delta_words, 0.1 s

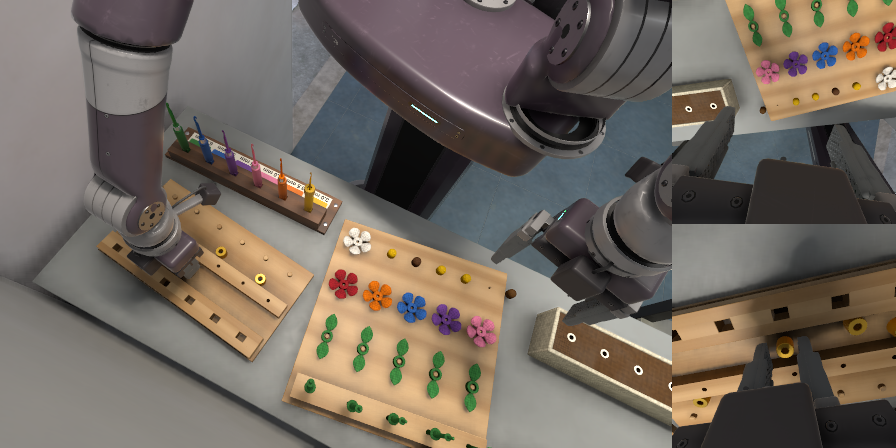R -192 623 203, 1 100 1, -82 0 57, 28. L 285 417 126, 1 100 0, -71 1 70, 94. Base. Camera 663, 9 91 41, 99 -10 0

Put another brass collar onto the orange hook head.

R down 10 tipaway 0 L right 0 tipaway 0 B500500500
